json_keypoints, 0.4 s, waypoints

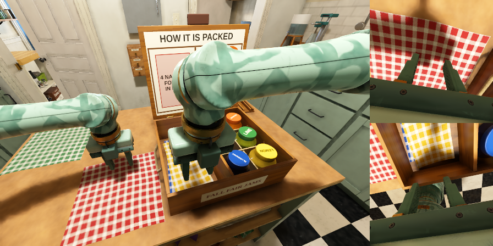R 381 -29 158, 1 0 -100, 27 -96 0, 45. L 480 209 47, 0 0 -100, 28 -96 0, 47. Base. Head 0 38. Camera 200 0 437, 79 0 -62, 0 -100 0
{"right": {"points": [380.1, -28.7, 278.5, 372.1, 2.9, 158.5, 389.9, -59.9, 158.5]}, "left": {"points": [480.0, 209.2, 167.3, 489.5, 177.2, 47.3, 471.1, 241.2, 47.3]}, "base": [0.0, 0.0, 0.000], "head": [0.001, 0.665]}

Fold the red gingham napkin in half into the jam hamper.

{"right": {"points": [380.1, -28.6, 278.4, 372.0, 2.9, 158.4, 389.8, -59.8, 158.4]}, "left": {"points": [502.6, 236.8, 172.4, 512.4, 205.2, 52.3, 493.9, 269.2, 52.5]}, "base": [0.0, 0.2, 0.000], "head": [0.004, 0.664]}
